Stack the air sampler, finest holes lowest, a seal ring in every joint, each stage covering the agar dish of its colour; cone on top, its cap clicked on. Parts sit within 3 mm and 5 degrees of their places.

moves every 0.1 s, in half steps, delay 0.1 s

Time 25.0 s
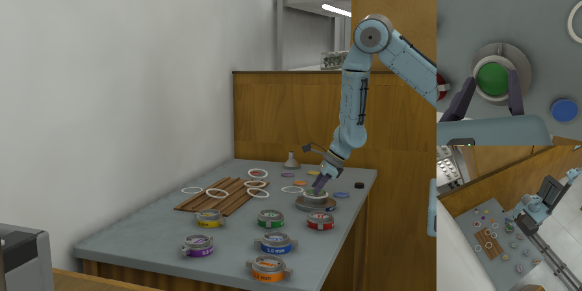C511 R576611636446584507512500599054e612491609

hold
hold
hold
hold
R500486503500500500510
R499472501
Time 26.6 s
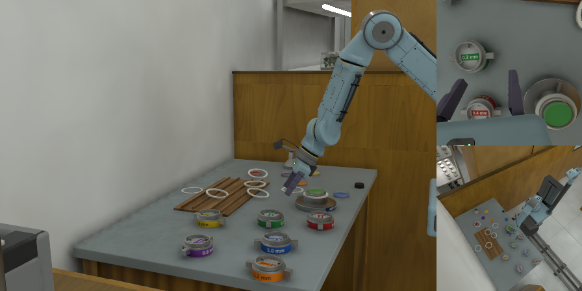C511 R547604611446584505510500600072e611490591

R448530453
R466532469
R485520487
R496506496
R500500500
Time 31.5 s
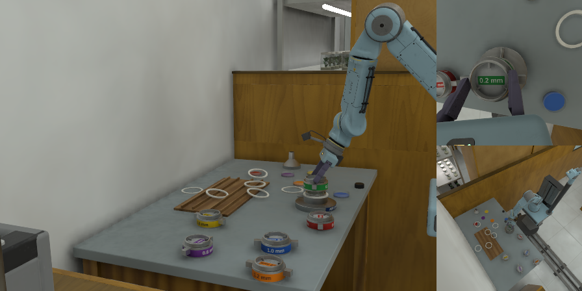C511 R576602637446584507513500599063e619483608

R500518500e486514504
R501514499
R500510500
R500508500
hold
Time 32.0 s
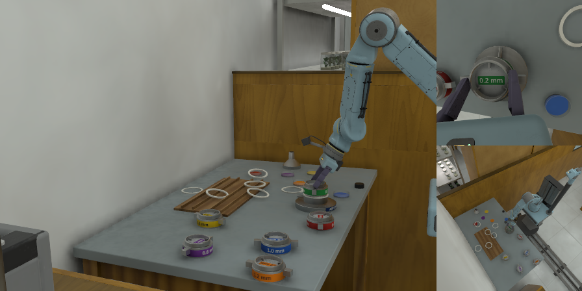C511 R576606637446584507512500599063e615487609

hold
hold
R500502500500500500510
hold
hold
hold
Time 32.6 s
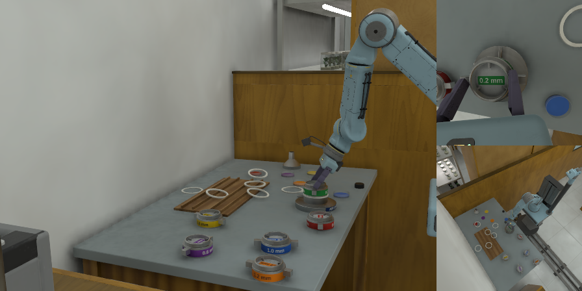C511 R576607637446584507512500599072e615487608

hold
hold
R500486503
R499470507
R492462517500500503500
R485464532500502506500
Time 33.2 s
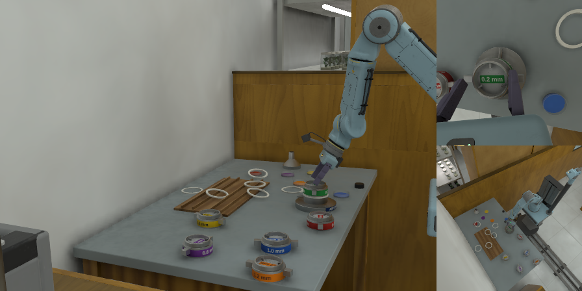C511 R575602638446584507512500599072e618485609

R473474557502504507500
R463486577502504510500
R457500587501502511500
R457506590502502513500
R457512590502504513500
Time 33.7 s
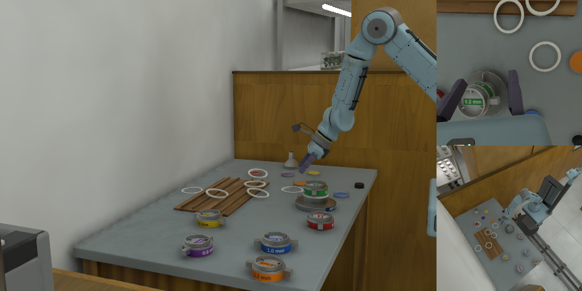C511 R566598657439579509515500599072e621485619

R457516590502504515500
R458520591502504515500
R457522590502504515500
R455524589504504514500e485558559
R458524589504504514500
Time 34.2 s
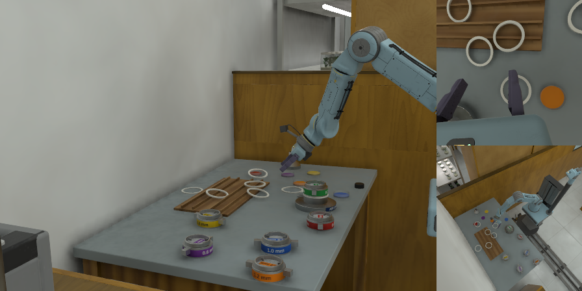C511 R553604683429569514519500598072e615502637

R460524590504504517500
R458526589504504517500
R457526590504504514500
R457522590503504511500
R458518586503504511500
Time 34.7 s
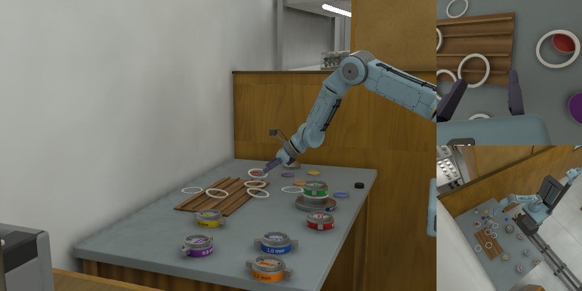C511 R543610706422560518522500598072e613517649

R460516580503504511500
R468512568502504510500
R477508547502502507500
R486502525
hold
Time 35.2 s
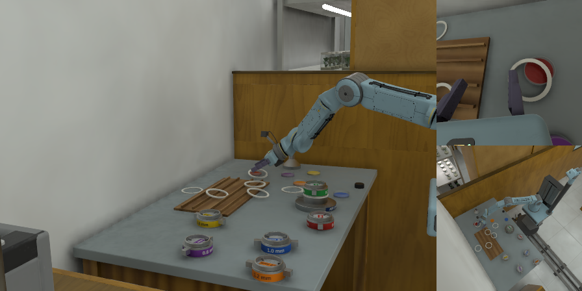C511 R535613723418553521525500597072e613535659

hold
hold
R500500500500500500460
R500500500500500500460
R500500500500500500460
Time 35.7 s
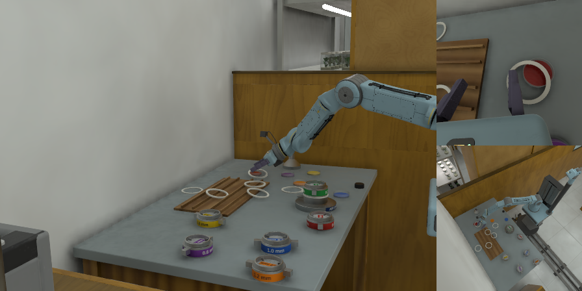C511 R534613724418553521525500597069e613536660

R500500500500500500460
R500500500500500500467
hold
hold
hold
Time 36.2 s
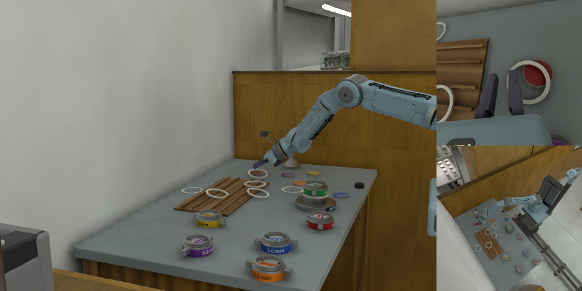C511 R534613724418553521525500597018e613536660

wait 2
R494504497500512492500
R490508496501524484500
R488508495502530480500
R493510499499530480500
R494508500499526483500
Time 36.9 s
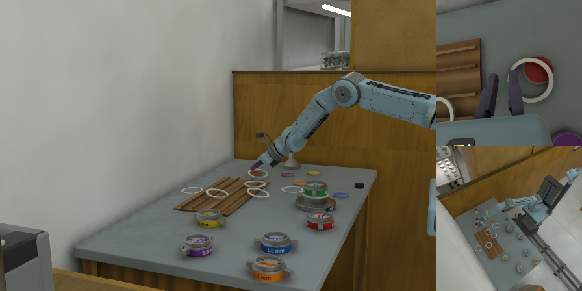C511 R532615723431563536543496590018e607534653

R497510500498524485500
R497510500498520487500
R497508503498518490500
R499508501498516490500
R497508500498516490500
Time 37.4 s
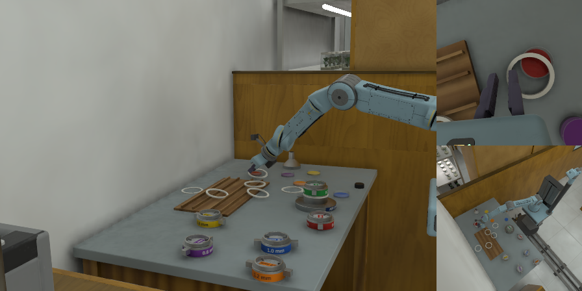C511 R532617724445570546557491582018e604536649

R499508501497518492500
R500512503495520488500e465552455
R500514503494522486500
R499514501497516492500
R499514501500508497500
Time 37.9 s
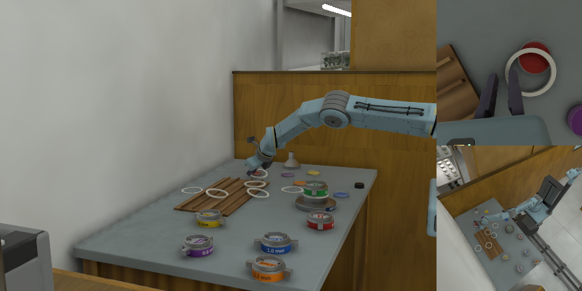C511 R531620724461577551569487571018e594548636

R502510504
R500508503
hold
hold
hold
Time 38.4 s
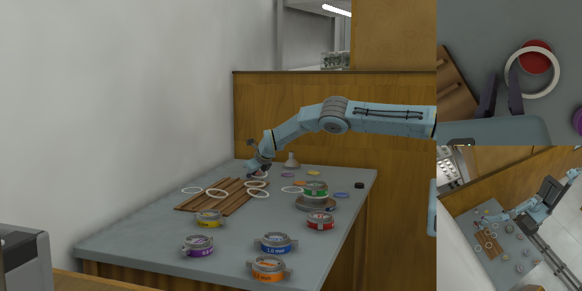C511 R531622724463577552570487570018e593553635

R500500500500500500482
hold
hold
hold
hold
hold
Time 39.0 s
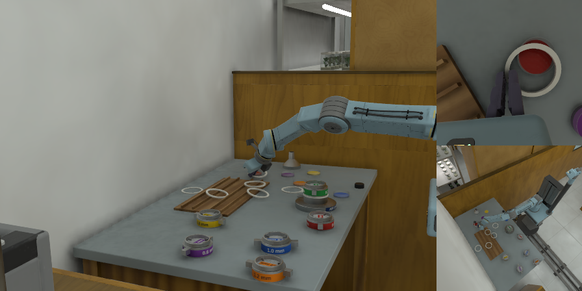C511 R531622724463577552570487570006e593553635

hold
hold
R501490499
R504478493
R507468480
R512466465497498500500
